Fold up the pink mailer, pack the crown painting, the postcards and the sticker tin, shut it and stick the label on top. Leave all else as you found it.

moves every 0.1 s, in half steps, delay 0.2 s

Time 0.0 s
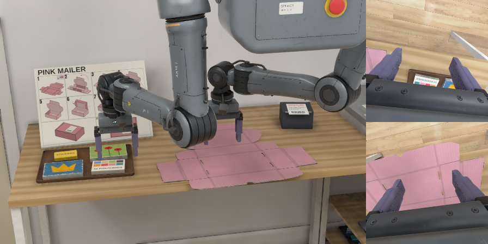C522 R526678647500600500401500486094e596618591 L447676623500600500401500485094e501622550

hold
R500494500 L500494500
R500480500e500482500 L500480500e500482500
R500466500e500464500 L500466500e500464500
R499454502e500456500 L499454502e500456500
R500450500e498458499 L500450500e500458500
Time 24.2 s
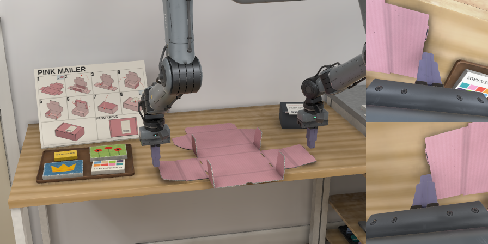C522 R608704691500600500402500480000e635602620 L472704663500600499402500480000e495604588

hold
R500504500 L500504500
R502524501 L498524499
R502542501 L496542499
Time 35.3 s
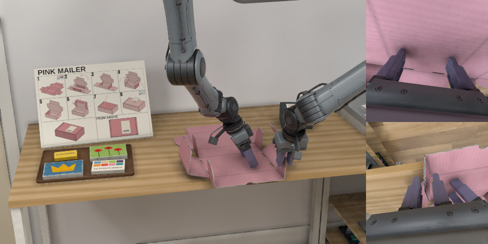C522 R576699651492590543402500481024e640593599 L553709679540591508481500598080e499606611

hold
R502500501500500500497
hold
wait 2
R502498501500500500497
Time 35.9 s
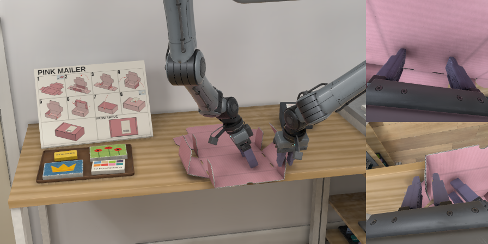C522 R576699651492590543402500481022e640593599 L553709679540591508481500598080e499606611

hold
R502500501500500500497
R502500501
R502500501500500500497
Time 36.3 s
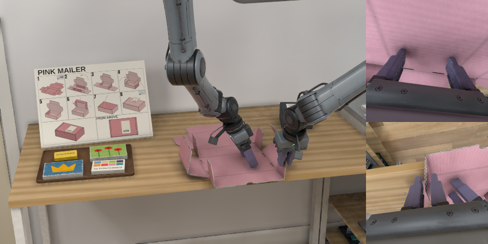C522 R576699651492590543402500481015e640593599 L553709679540591508481500598080e499606611

hold
R502500501500500500497
hold
R502498501501500498497
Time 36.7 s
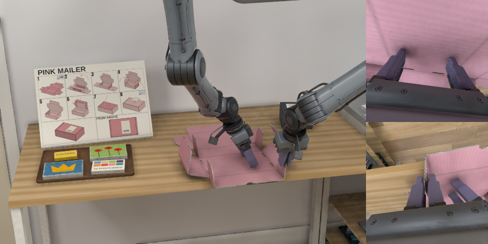C522 R576699651492590543402500481008e640593599 L553709679540591508481500598080e499606611

hold
hold
R507500501
R505498504494500498497
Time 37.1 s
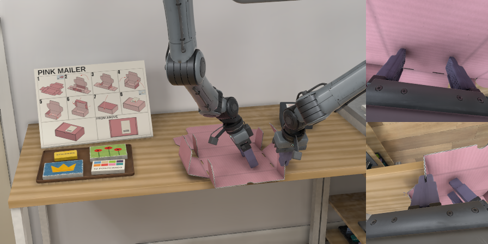C522 R575699651491590543402500481003e640593599 L553709679540591508481500598080e499606611

R498492509480500496500
R497488513470500492500e501510520
R495488514468500491506
R497490516470500495500
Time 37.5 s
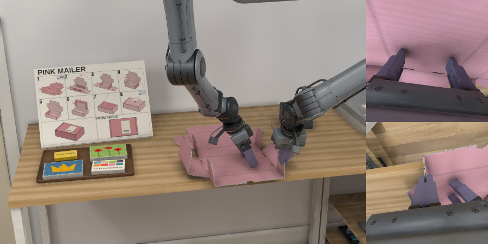C522 R575698652493594533402500481002e641594600 L553709679540591508481500598080e499606611

R497490516470500495500
R496490520471500493500
R496490523471500493506
R496492526470502495500
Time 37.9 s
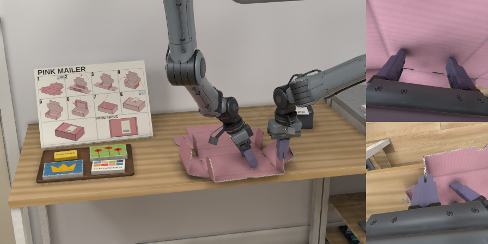C522 R574696655499600509402500480002e638596603 L553709679540591508481500598080e499606611

R496494526470502495500
R494496532480500496500
R491498540493500499500
R489502552
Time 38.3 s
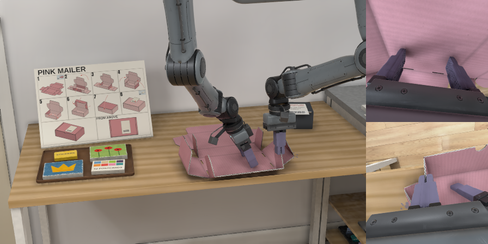C522 R574694659503599484402500480002e625600605 L553709680540591508481500598080e499606611

R487508560504502501506
R487518560
R490528557
R490532547
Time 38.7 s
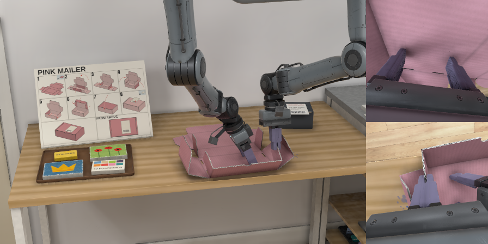C522 R572695669504598481402500480003e619603611 L553709680540591508481500598080e499606611

R493536539
R495532527
R498520511
R500512503
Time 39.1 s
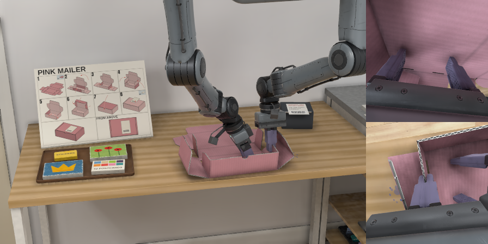C522 R570701678504598481402500480003e612605620 L553709680540591508481500598080e499606611

hold
hold
hold
R501506498502500501521
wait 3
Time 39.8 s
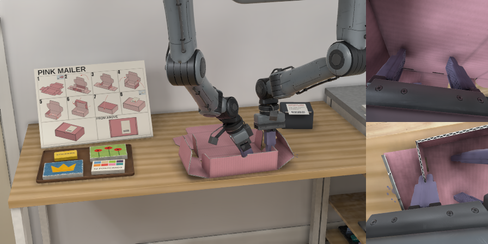C522 R569702679503598482402500481003e611605622 L553709680540591508481500598080e499606611

hold
hold
R498492517
R495474549
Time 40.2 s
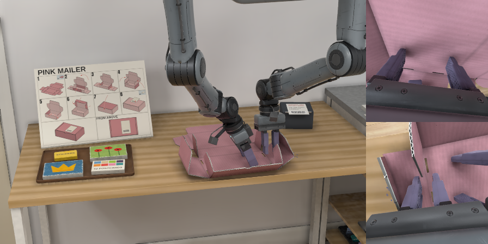C522 R570703678503598482402500481024e611605622 L553709680540591508481500598080e499606611

R489464573498500499500
R488470580
R487484582497500500500
R487500582
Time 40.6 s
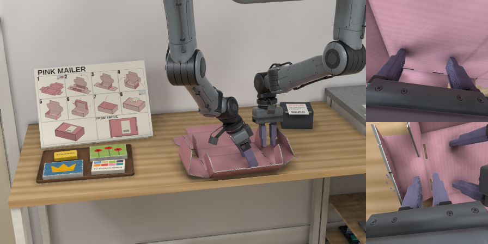C522 R568698688504598482402500481024e609606627 L553709680540591508481500598080e499606611

R487510582498500499500
R487516582498498499500
R490512563
R496504529500500500500
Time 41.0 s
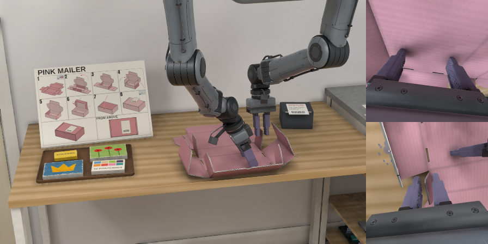C522 R565697706504598480402500481024e601605644 L553709680540591508481500598080e499606611

hold
hold
hold
hold
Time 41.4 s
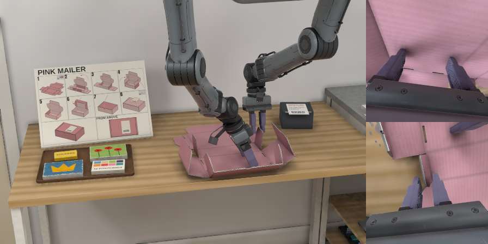C522 R564699714504598480402500480024e598602654 L553709680540591508481500598080e499606611

hold
R502502501
R502504501
hold
hold
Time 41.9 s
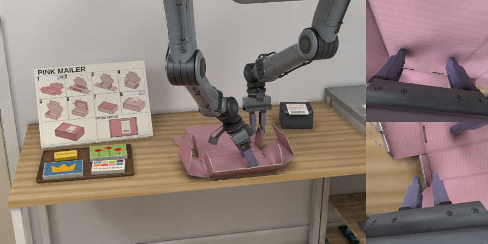C522 R564699714504598480402500480024e598602654 L553709680540591508481500598080e499606611

hold
R501500498500500500497
hold
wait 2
R502500501500500500497
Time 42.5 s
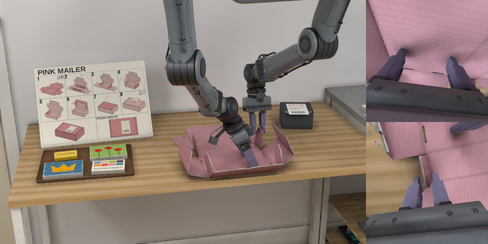C522 R564699714504598480402500480024e598602654 L553709680540591508481500598080e499606611

hold
R502500501500500500497
hold
R500500500500500500497
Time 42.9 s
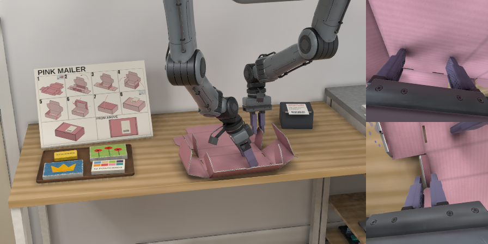C522 R564699714504598480402500480017e598602654 L553709680540591508481500598080e499606611

hold
R502500501500500500497
hold
R503500500500500500497
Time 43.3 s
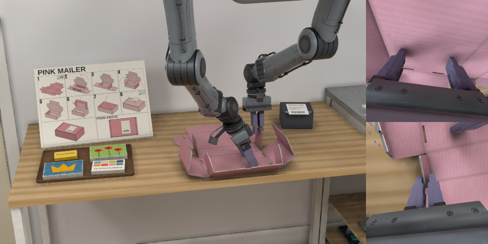C522 R564699714504598480402500480011e598602654 L553709680540591508481500598080e499606611

hold
R507500501
hold
R505496497508500499500
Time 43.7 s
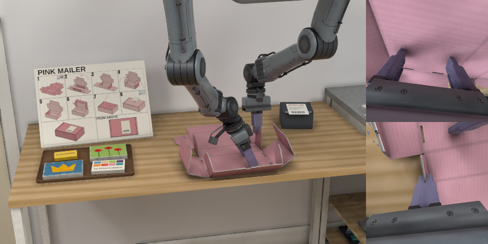C522 R563699714503598480402499480002e597602654 L553709680541591508481500598080e499606611

R501490490523502501500
R500486484533502505500
R500486482534500506500
R503488481534500506500
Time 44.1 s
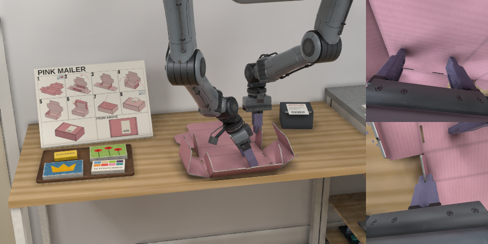C522 R563698713502599488402500481002e600604648 L553709680541591508481500598080e499606612

R503488479536500508500
R504490477536500508500
R504492477533500508500
R505492470524498505500
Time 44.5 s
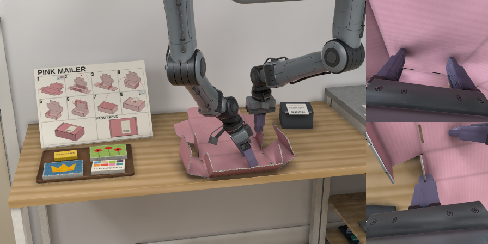C522 R564696710498599512402500481002e613606632 L553709680540591508481500598080e499606612

R507494458511498502500
R509500447
R509508438497500500506
R510518434
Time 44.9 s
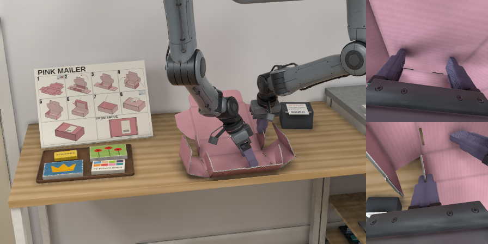C522 R565694704493593535402500481003e623605624 L553709680540591508481500598080e499606611

R511528433
R510536440493496499500
R508540451
R505536464
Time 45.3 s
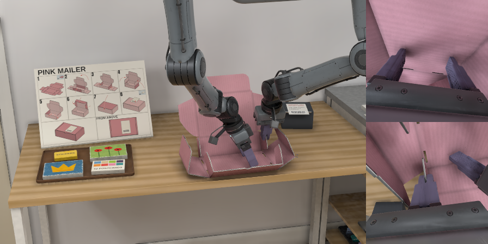C522 R567696693493593536402500481003e626603617 L553709680540591508481500598080e499606611

R502524480
R498514490
hold
hold
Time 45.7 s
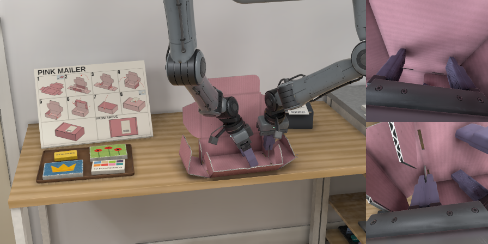C522 R568702687493593535402500481003e626603615 L553709680540591508481500598080e499606612

hold
L479482482498500509490
L461448469497500516500
L458424466495500517500
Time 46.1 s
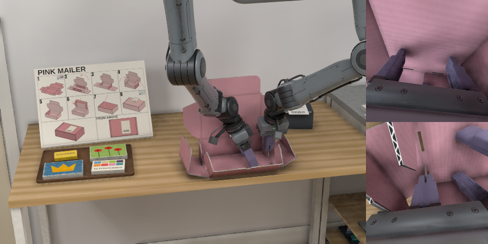C522 R568702687493594535402500481002e626603615 L553709680540591508481500598080e499606612

L457422467495500517500e477492432
L451426465497500519500
L444436461497500519500
L433460455495500517500
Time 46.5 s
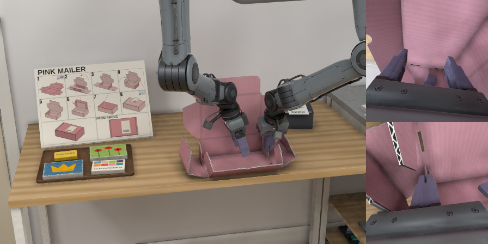C522 R568702687493594534402500481002e626603615 L544695673529596505481500598070e493605597

L424482447495500517500
L417496443497500519500
L420508446497500519500
L438534459495500517500
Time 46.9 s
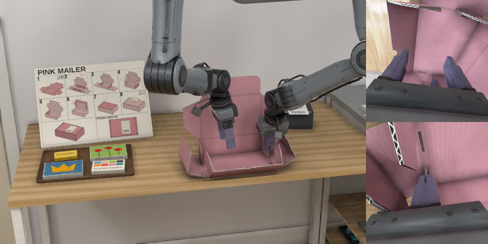C522 R568702687493594534402500481002e626603615 L530686663515599503481500598070e483603586

L458554479495500517500
L474532512
L484500539
L489494552
